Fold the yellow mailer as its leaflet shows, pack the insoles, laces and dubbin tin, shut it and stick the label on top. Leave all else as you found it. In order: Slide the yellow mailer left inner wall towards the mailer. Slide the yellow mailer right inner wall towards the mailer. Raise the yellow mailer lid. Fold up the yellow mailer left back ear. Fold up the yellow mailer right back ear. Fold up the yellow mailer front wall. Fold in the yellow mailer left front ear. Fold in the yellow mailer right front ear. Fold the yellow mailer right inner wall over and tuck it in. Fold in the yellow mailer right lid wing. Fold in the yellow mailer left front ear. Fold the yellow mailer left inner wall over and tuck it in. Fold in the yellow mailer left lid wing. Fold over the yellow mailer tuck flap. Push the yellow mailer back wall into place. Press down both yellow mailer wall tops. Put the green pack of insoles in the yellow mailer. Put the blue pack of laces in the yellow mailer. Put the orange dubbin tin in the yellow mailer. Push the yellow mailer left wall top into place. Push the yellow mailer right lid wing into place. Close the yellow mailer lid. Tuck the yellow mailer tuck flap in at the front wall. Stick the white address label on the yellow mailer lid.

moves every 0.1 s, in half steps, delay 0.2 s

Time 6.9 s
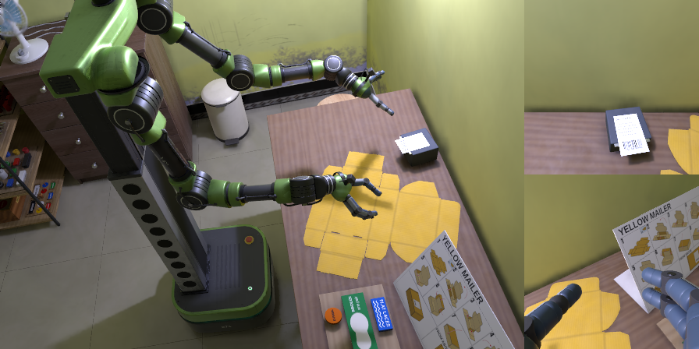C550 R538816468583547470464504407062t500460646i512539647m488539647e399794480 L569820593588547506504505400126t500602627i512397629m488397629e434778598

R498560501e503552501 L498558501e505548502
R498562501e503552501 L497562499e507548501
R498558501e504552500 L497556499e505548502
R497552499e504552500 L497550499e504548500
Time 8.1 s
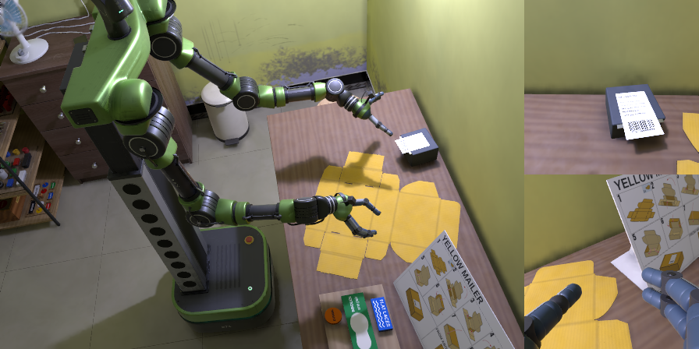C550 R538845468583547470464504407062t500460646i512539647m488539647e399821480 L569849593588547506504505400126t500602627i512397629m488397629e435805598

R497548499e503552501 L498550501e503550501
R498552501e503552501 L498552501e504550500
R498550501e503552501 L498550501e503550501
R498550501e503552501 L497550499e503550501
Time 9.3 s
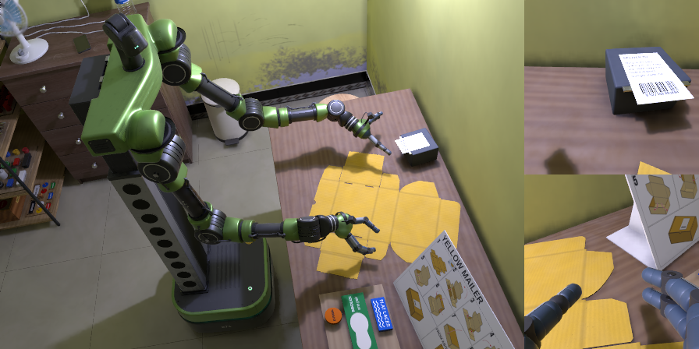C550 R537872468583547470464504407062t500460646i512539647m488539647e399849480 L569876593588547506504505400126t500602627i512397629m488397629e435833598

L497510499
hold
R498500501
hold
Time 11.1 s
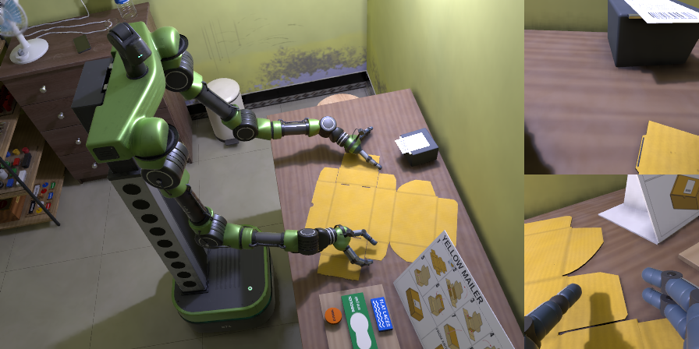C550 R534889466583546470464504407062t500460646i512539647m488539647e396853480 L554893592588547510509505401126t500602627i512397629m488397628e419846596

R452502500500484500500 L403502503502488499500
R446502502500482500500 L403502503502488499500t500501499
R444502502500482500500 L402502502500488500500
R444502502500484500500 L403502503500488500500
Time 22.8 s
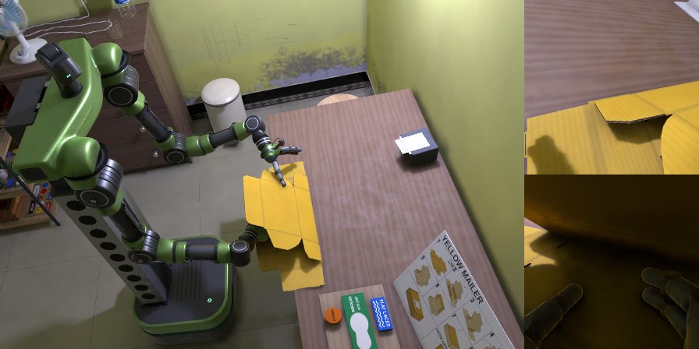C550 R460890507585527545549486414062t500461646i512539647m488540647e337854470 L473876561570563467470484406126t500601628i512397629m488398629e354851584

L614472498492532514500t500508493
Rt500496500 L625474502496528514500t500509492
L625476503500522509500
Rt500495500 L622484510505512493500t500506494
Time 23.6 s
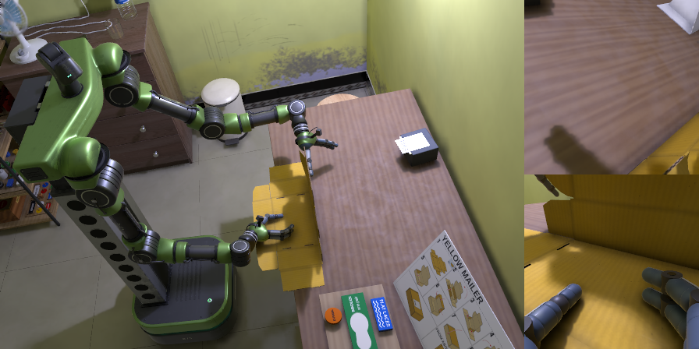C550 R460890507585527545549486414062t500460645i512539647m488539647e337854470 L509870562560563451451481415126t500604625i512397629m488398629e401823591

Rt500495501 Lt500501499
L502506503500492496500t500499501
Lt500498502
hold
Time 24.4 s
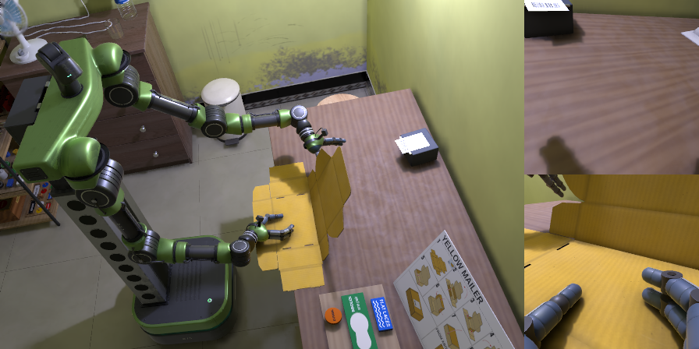C550 R460890507585527545549486414062t500460645i512539647m488539647e337854470 L516873565573557462463485408126t500599630i512403632m488403632e398826591

L473524542502486520500t500491506i500509506m500508505
L472526543502486520500t500486509i500514509m500513508
L472526541505486520500t500492505i500506504m500506504
L469526538509486520500t500492504i500507503m500508504
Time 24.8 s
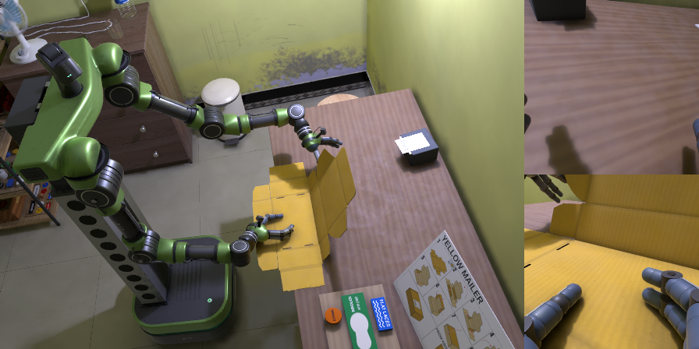C550 R460890507585527545549486414062t500460646i512539647m488539647e337854470 L512877572570564467471483406126t500587639i512415640m488415640e395830592

Rt500494500 L463526532516488521500t500497502i500504502
L454524521528490521500t500493503i500507503m500507503
L448520509536494519500t500483506i500514505m500513505
L442502498529496516500t500497501i500501500m500501500
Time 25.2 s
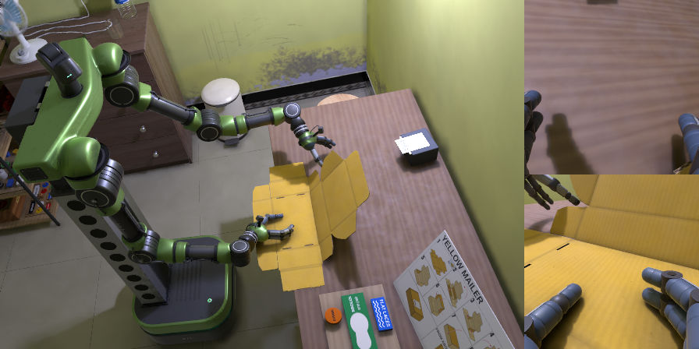C550 R460890507585527545549486414062t500460646i512539647m488539647e337854470 L506882578563574477480487403126t500578644i512423645m488424645e390834592

L442484494t500504499i500498500m500498500
L441476489505498504500
L439484481501498502500t500508497
Rt500493501 L443488479500496500500t500507497
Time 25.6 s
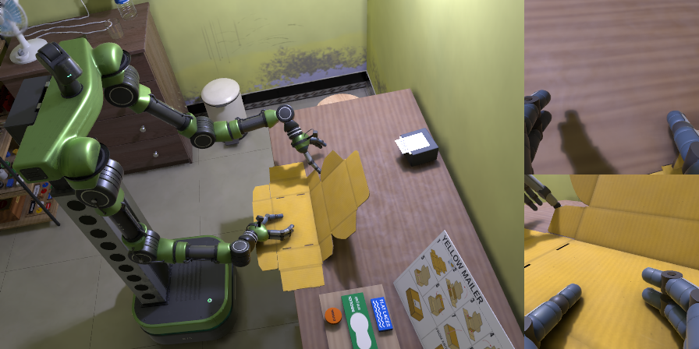C550 R460890507585527544549486414062t500460645i512539647m488539647e337854470 L496881579558581490484500401126t500571647i512426647m488426646e381840588

L447488479501496497500t500507497
L452486479502494495500
L453492478500492491500
L455496477499490489500
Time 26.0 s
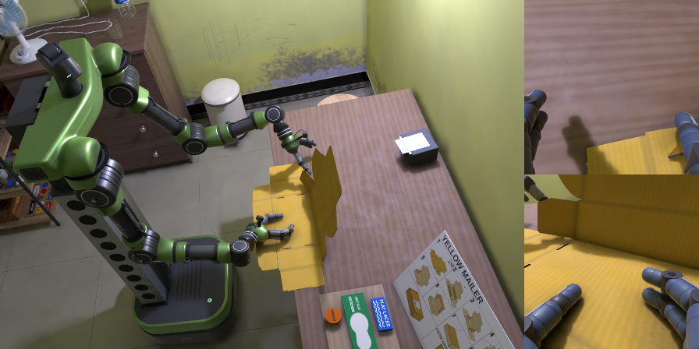C550 R460890507585527544549486414063t500460646i512539647m488539647e337854470 L487879576558581492486500401126t500577645i512426647m488425647e371845586

L457498472498488488500t500501500
L457498455499482482500t500500499
L460498437499478478500t500499500
L476498429499478482500
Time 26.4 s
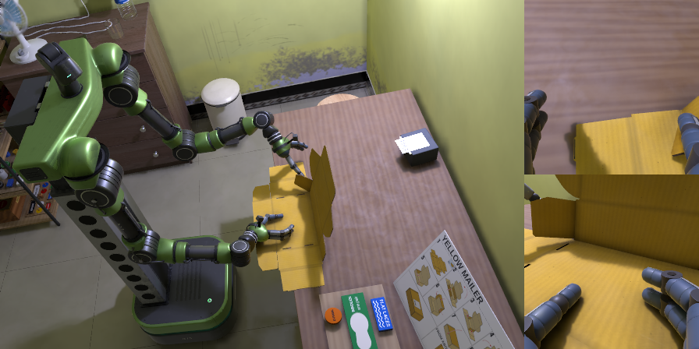C550 R460890507585527544549486414062t500460646i512539647m488539647e337854470 L479878570565576496495500400126t500578645i512426647m488425647e359850583

L496498427500482488500
L519502432500488496500t500501500
L528510439t500501500
L526510460
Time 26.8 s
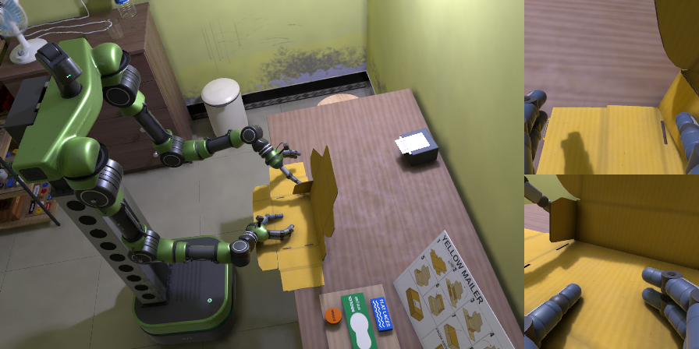C550 R460890507586527544549486414062t500460646i512539647m488539647e337854470 L476877559571570504506500400126t500576645i512426647m488425647e351852579

L510504481
L486490499t500499500
L465476508500502500500
L459476505503514496500
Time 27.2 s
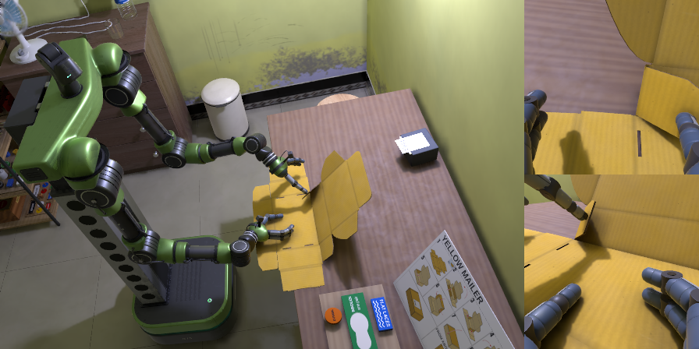C550 R460890507585527545549486414063t500460646i512539647m488539647e337854470 L480879553571570505507500400126t500577645i512426647m488425647e354851578

L462484498503530494500
Rt500494500 L476500486507550487500t500501500
L490512478507564484500
L502522474508574482500
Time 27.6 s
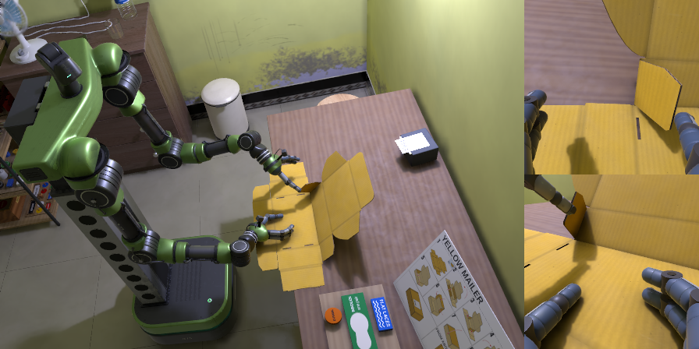C550 R460890507585527544549486414063t500460646i512539647m488539647e337854470 L473875552573568496492502400126t500576645i512426647m488425647e349852579

L509526472505576481500
L523532467499576478500
L537536463491574475500
L546538459484572475500
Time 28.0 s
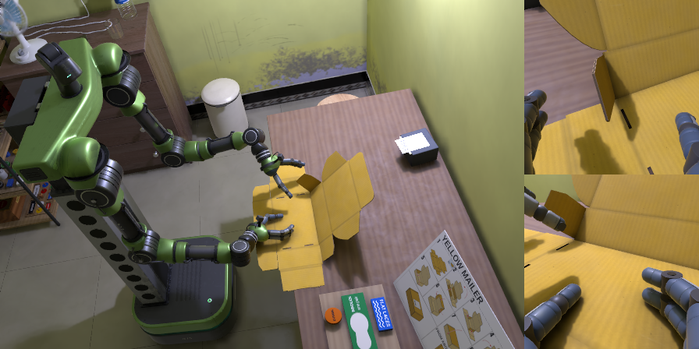C550 R460890507586527544549486414063t500460645i512539647m488539647e337854470 L473879547573561469456509411126t500576645i512426647m488425647e356851581

L549538457481568478500
L543532458482560485500
L533528461485550490500
L518518471491534496500
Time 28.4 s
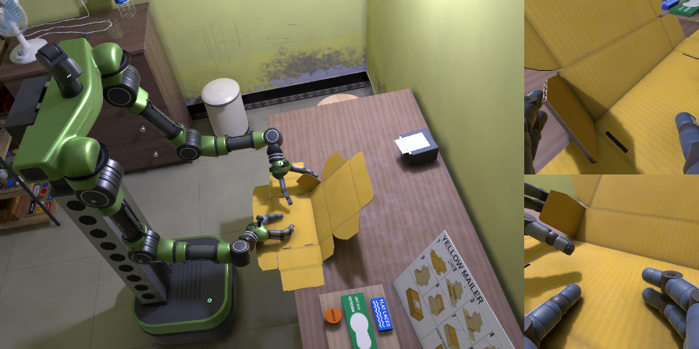C550 R460890507585527544549486414063t500460645i512539647m488539647e337854470 L482886538558545432421511440126t500576645i512426647m488426647e379841583

L506510483496518497500
hold
hold
Rt500493501 Li500505502
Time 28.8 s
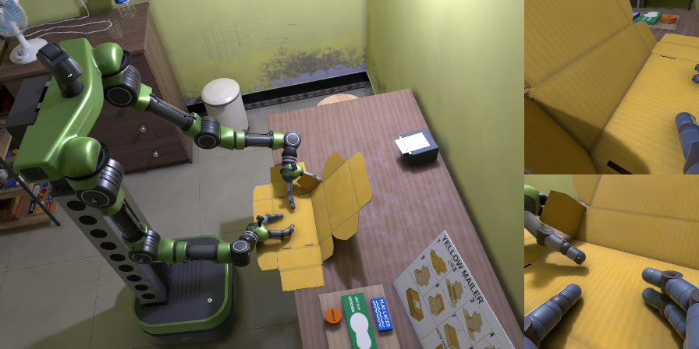C550 R460890507586527544549486414062t500460645i512539647m488539647e337854470 L484888535549540422413510451126t500576645i512422645m488426647e392832583

Lt500498500m500501500
L496502497t500490500i500504502m500510500
L494504497t500488500i500503501m500512500
L490504494t500488500m500511499
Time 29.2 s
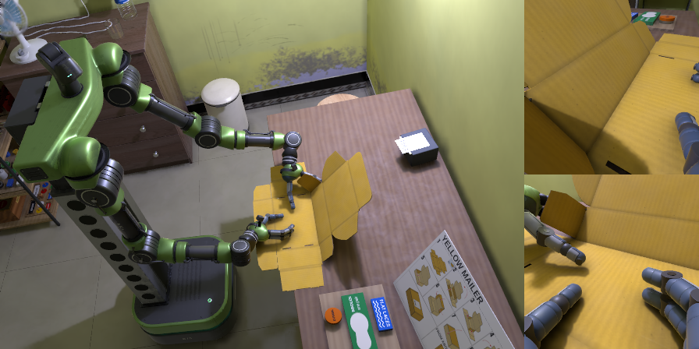C550 R460890507586527544549486414062t500460646i512539647m488539647e337854470 L484888535549540422413510451126t500573646i512422645m488429647e392832583

L489504492t500489500m500510500
L486504492t500488500i500502501m500511500
L486506492t500489500i500502501m500512500
L483506491502500499500t500493500m500505500
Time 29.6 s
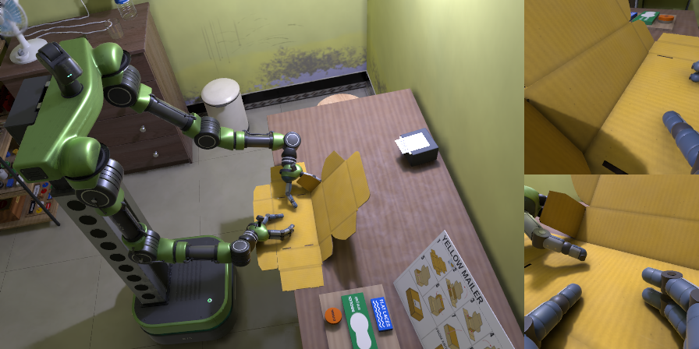C550 R460890507586527544549486414062t500460646i512539647m488539647e337854470 L483888534548540422413511451111t500559646i512420643m488442647e390834583

L484504493t500496501i500509504m500502501
L484504493t500486500i500518507m500509501
Rt500492500 L484506493t500475498i500527509m500519500
L485506490t500476497i500527507m500520499
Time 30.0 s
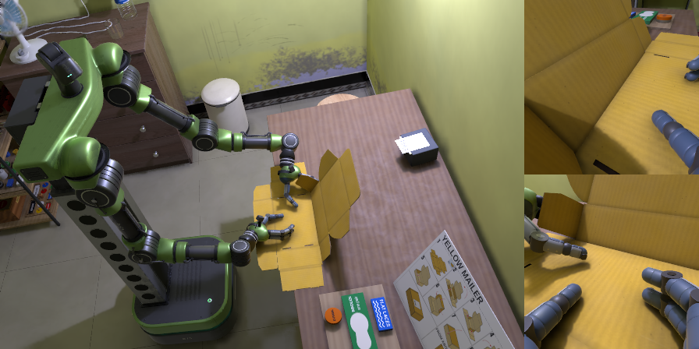C550 R460890507586527544549486414062t500460646i512539647m488539647e337854470 L481888533549540423413511451095t500548646i512422644m488449647e387836582

L485508490502500499500t500473492i500534502m500528495
L485508490t500517501i500517497m500495500
L486512492i500511495m500491500
L487514493i500502495m500489500
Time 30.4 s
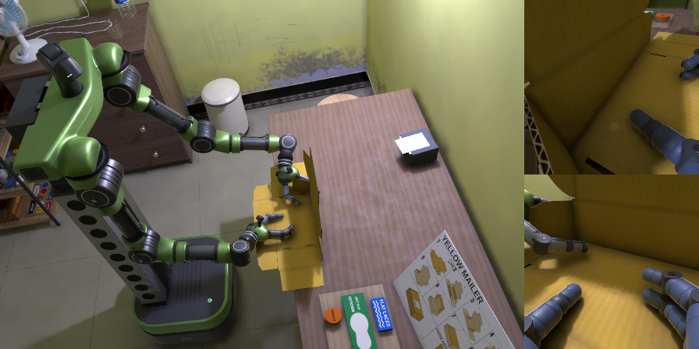C550 R460890507586527544549486414062t500460645i512539647m488539647e337854470 L480889533549540423414512451046t500520642i512452650m488462646e385838582

L491516496m500493500
L494520497m500498500
L495522498m500502500
L495524498t500501500
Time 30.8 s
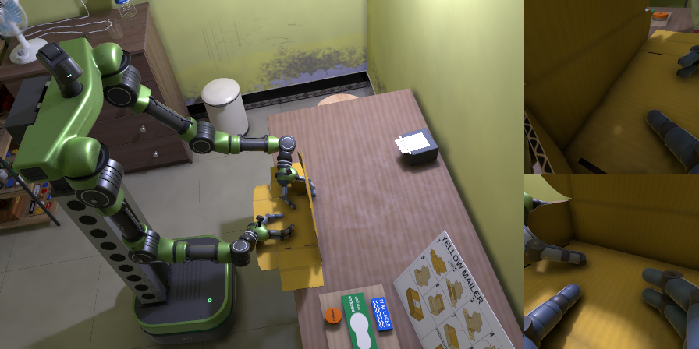C550 R460890507586527544549486414063t500460645i512539647m488539647e337854470 L479890532549540422413512452076t500546646i512454644m488451647e385837582

L495526498i500502501
L495528498i500502502
Lt500502500
Li500503502m500502500
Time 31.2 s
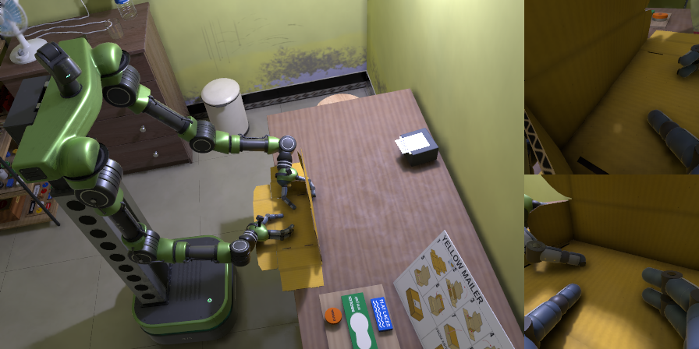C550 R460890507586527544548486414063t500460645i512539647m488539647e337854470 L479890532549539422413511452076t500546646i512454645m488453646e386837582

Lm500501500
hold
Lt500502500m500501500
R497496504 Li500504501
R498472501
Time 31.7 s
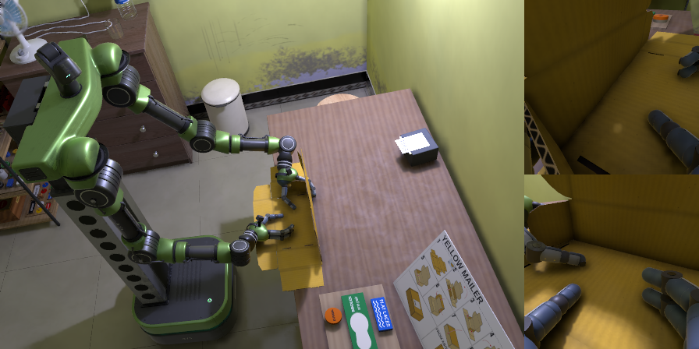C550 R460890507586527544548486414063t500460645i512539647m488539647e337854470 L479890532549539422413511451076t500547645i512453646m488453646e387837582

R507454480498502505500
R525448447500504509500t500501500
R537458418503504514500t500506500
R542468403504504516500
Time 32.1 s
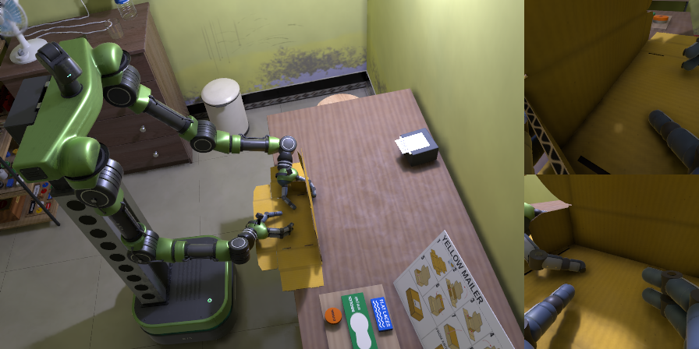C550 R462884502585530542548487413068t500454646i512539647m488539647e337854470 L479890532549539421413510451076t500547645i512454647m488454646e387837582

R544474398505506518500t500504500
R544476398504506519500t500502500
R544476398504506519500
R545476399503506517500
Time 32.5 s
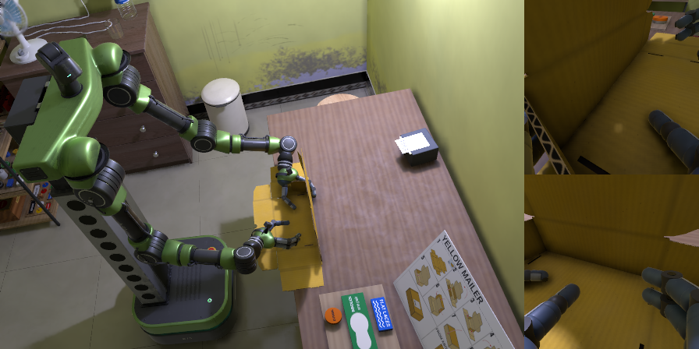C550 R470879484583538541546495412063t500459646i512539647m488539647e347853468 L479890532548538421413510451076t500547645i512454647m488454646e387836582

R556480407503506514500 Lt500502501
R569488423
R582496450502498503500
R587500479501488502500 Li500503500
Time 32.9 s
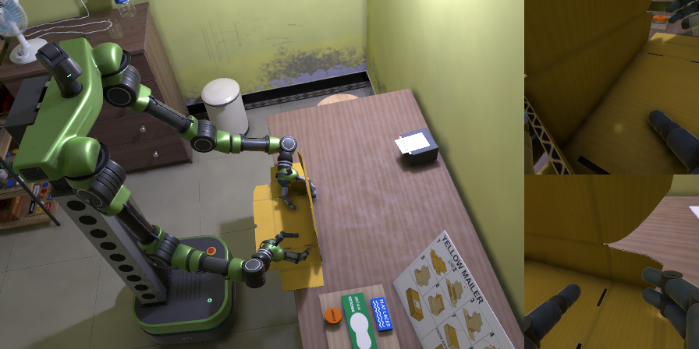C550 R480876469581543540544500410063t500459646i512539647m488539647e360851462 L479890532548538421413510451076t500547646i512454647m488454646e387836582

R568500510500482500500
R536500540498478501500
R492500548497488502500
R457498538496502505500 Li500502500
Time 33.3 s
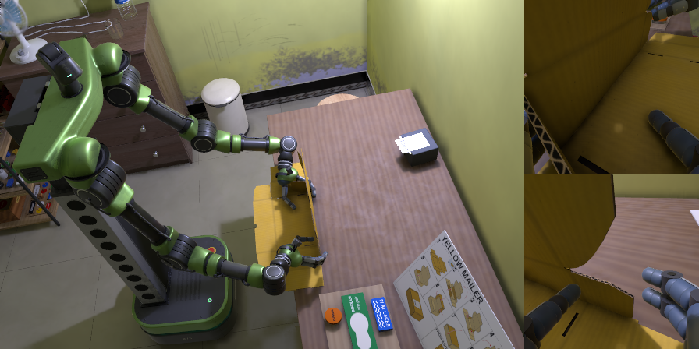C550 R490876470577543547552500415063t500459646i512539647m488539647e375845457 L479890532548538421413509452075t500547646i512455647m488454646e387836582

R436498533497520506500
R428498540498534505500
R436504549499536503500 Lt500503500
R447514548500530500500 Li500502500
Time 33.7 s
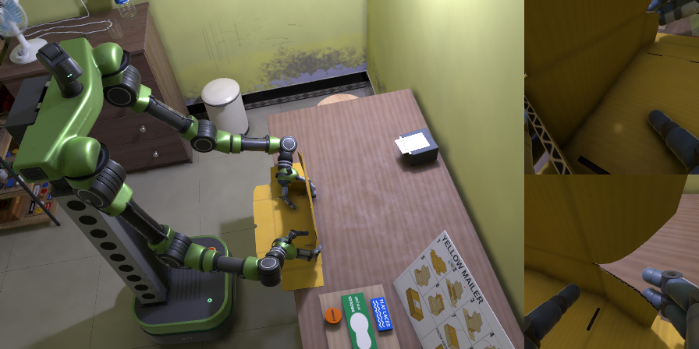C550 R481876477579547540546500411064t500459646i512539647m488540647e363850463 L479890532548538421413509452075t500547646i512454647m488454646e387836582

R459522546502522499500
R464530543502518499500
R476524555502518499500m500498500
R489516570500520500500m500497500
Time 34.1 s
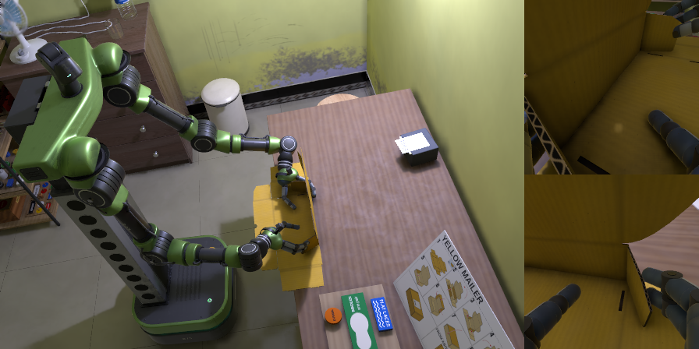C550 R473879485584547527531500405064t500459646i512540647m488541647e347853468 L479890532548538421413510452075t500547645i512454646m488454646e387836582

R506508581501516497500i500497500
R523504579501510493500
R533504564503500489500i500495499m500500499
R538502548503494489500m500501500
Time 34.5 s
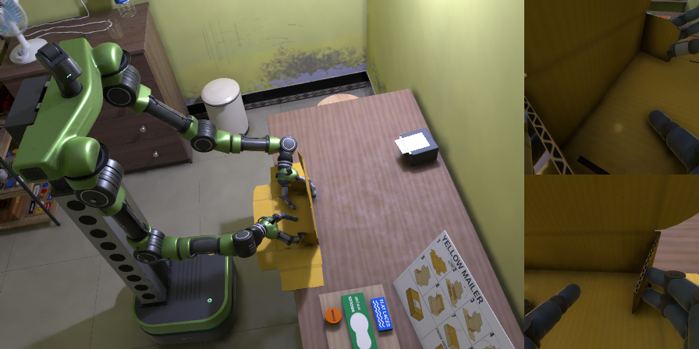C550 R474881498587545518521500402064t500459646i512542647m488538647e343854470 L479890532548538421413510452075t500547645i512454646m488454646e387836582

R531502531502492492500i500496499
R519500514502494495500i500497500
R483500494 Li500501500
R442498470
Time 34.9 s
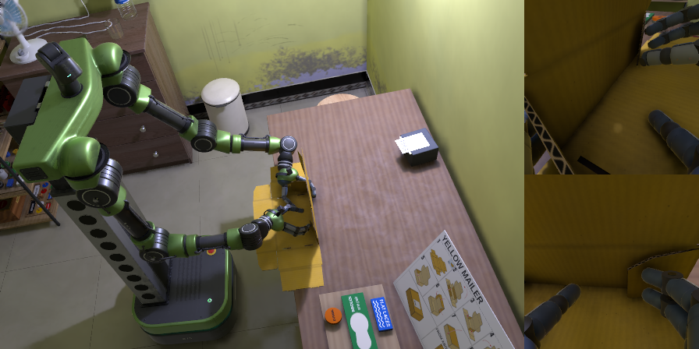C550 R479882504589541522524500403063t500459646i512538646m488539647e348853471 L479890532548538421413509452076t500547645i512454646m488454646e387836582

R403500462501500497500 Lt500503501i500501501
R382504470502500495500
R370512488502500487500i500502500
R361518505504500482500
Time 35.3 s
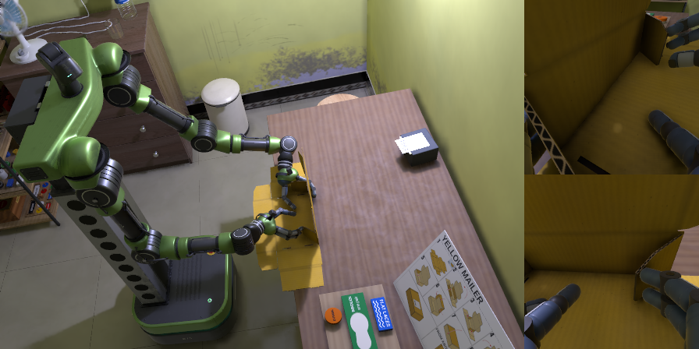C550 R465881499589540522524500403062t500459646i512537646m488539647e334854470 L479890532548538421413509452076t500547646i512453647m488454646e387836582

R355522515506500478500 Lt500504500i500503500
R351526521506500478500
R359540522505500484500 Li500503500
R369562523503500489500 Li500503500
